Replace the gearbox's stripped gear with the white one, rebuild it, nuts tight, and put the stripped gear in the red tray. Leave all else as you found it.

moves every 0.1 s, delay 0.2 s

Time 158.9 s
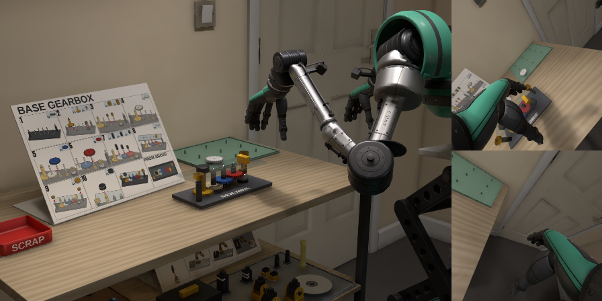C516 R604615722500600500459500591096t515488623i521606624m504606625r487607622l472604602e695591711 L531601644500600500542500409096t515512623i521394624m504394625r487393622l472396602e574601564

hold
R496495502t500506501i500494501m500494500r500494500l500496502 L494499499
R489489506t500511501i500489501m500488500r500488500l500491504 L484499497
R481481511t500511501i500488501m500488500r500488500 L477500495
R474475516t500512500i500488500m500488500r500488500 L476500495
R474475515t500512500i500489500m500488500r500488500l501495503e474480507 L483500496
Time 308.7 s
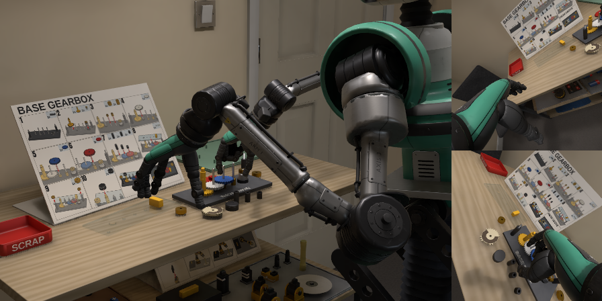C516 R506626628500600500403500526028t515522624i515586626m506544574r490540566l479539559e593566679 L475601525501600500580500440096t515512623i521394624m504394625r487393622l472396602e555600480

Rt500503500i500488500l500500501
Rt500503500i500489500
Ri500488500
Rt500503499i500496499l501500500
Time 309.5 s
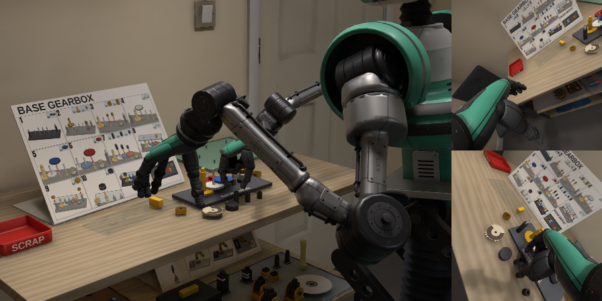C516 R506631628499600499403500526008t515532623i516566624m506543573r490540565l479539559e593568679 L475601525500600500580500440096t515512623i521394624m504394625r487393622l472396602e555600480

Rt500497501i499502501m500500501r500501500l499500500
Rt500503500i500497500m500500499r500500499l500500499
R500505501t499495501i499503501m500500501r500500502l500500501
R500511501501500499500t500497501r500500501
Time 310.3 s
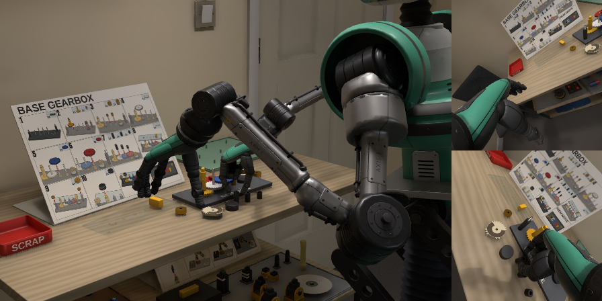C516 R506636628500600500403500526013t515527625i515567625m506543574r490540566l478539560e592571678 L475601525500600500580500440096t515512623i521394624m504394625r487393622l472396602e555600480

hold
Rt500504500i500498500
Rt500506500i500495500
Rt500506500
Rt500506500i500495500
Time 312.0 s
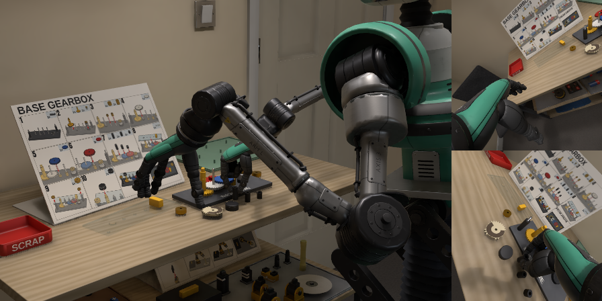C516 R505632629500600500403499525000t514536624i516560625m506544569r490540561l479539555e592567679 L475601525500600500580500440096t515512623i521394624m504394625r487393622l472396602e555600480

R478463523500491501500m500500497r500501497l500501498
R478466522500491501500
R480471520500492501500
R486490513500495501500t503512496m500501498r499501499l500501499e498492500
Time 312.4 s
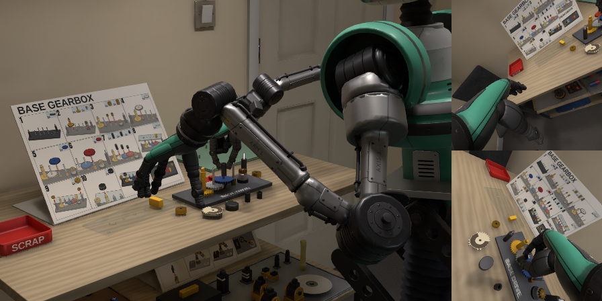C516 R497617637498600500401498513000t515536624i516560625m507544565r490540558l479540552e593559681 L475601525500600500580500440096t515512623i521394624m504394625r487393622l472396602e555600480

R494509506
R499513501
R500506500r500502499l500501499
hold
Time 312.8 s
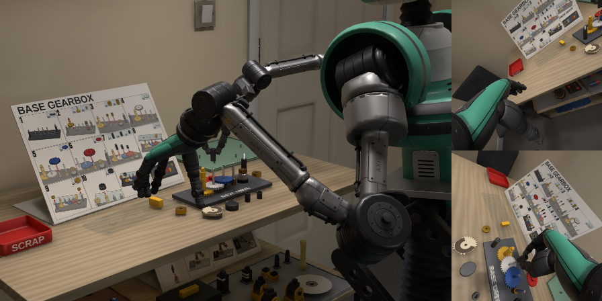C516 R492615642498600500400498507001t515536624i516560625m507545563r490541557l479541551e592558681 L475601525500600500580500440096t515512623i521394624m504394625r487393622l472396602e556600480

hold
hold
R501502500
R502504500
R502506500499500500500
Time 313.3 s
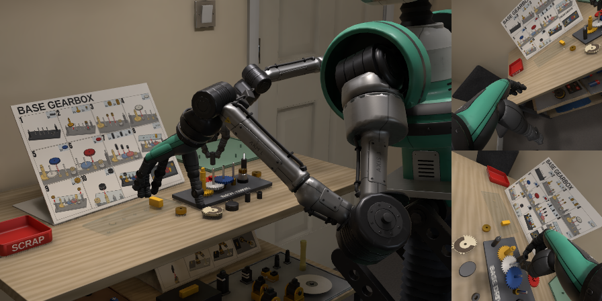C516 R492615642497600500400497507001t515536624i516560625m507545563r490543556l478542551e592559681 L475601525500600500580500440096t515512623i521394624m504394625r487393622l472396602e556600480

R502506500
R501506500
R500505500
R500505500
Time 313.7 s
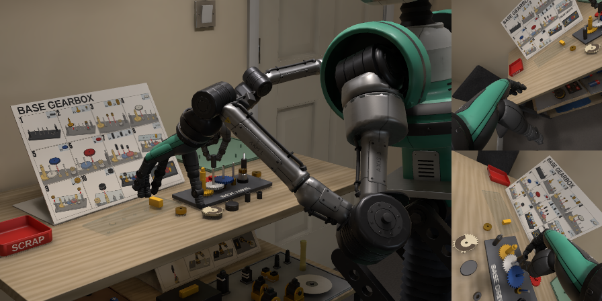C516 R492618642497600500400497507001t515536624i516560625m507545563r490543556l478542551e593560681 L475601525500600500580500440096t515512623i521394624m504394625r487393622l472396602e556600480

R500499500
hold
hold
hold
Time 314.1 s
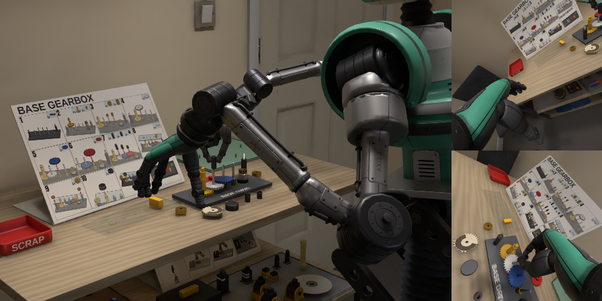C516 R492618642497600500400497507001t515536624i516560625m507545563r490543556l478542551e593560681 L475601525500600500580500440096t515512623i521394624m504394625r487393622l472396602e556600480

hold
hold
R500498500
R500495500
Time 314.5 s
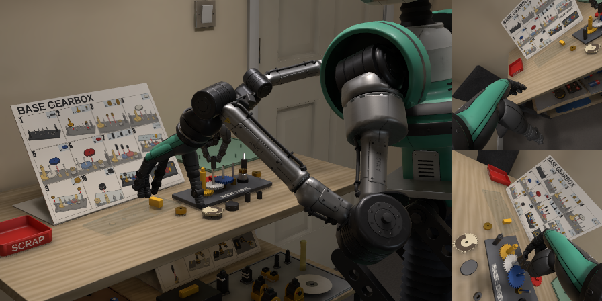C516 R492618642497600500400497507001t515536624i516560625m507545563r490543556l478542551e593560681 L475601525500600500580500440096t515512623i521394624m504394625r487393622l472396602e556600480

hold
hold
hold
hold
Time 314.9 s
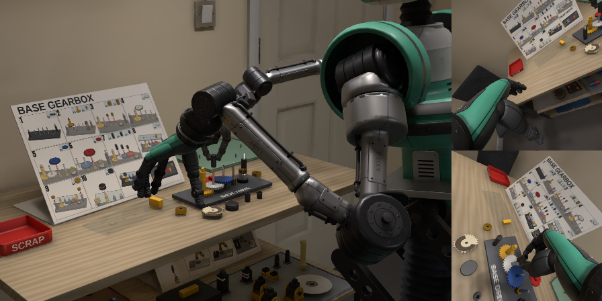C516 R492617642497600500400497507001t515536624i516560625m507545563r490543556l478542551e593560681 L475601525500600500580500440096t515512623i521394624m504394625r487393622l472396602e556600480

R500500501
R500500501500499501500
R500502501
R500504500
R500506500
R500506500
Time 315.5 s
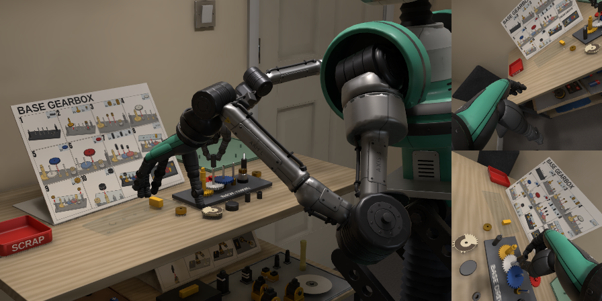C516 R492618642496600500400496506001t515536624i516560625m507545563r490543556l478542551e593560681 L475601525500600500580500440096t515512623i521394624m504394625r487393622l472396602e556600480

hold
R501501500
hold
hold
